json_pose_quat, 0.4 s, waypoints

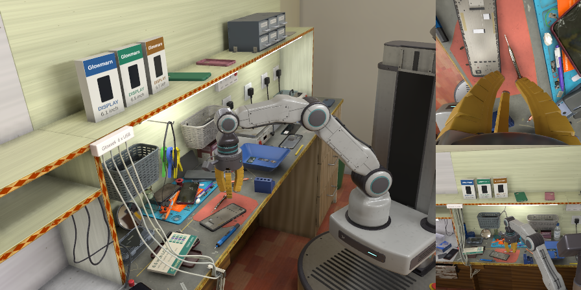R 499 -214 38, 1 -1 -100, 35 -94 1, 26. Camera 1126 675 682, -51 -76 -40, -81 58 -8
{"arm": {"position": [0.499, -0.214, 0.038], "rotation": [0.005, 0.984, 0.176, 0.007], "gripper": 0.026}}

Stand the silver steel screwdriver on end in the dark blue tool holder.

{"arm": {"position": [0.500, -0.239, 0.041], "rotation": [0.026, 0.911, 0.412, 0.021], "gripper": 0.025}}
